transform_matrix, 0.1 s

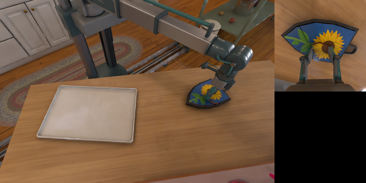R 927 135 48, 0 0 -100, -4 100 0, 48. Camera 1006 -381 627, -45 35 -82, 62 78 -1
matrix: -0.999 -0.042 -0.005 0.927 -0.042 0.999 0.004 0.135 0.005 0.004 -1.000 0.048; gripper: 0.048

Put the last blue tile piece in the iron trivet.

matrix: -0.999 -0.042 -0.004 0.927 -0.042 0.999 0.003 0.135 0.004 0.004 -1.000 0.042; gripper: 0.039
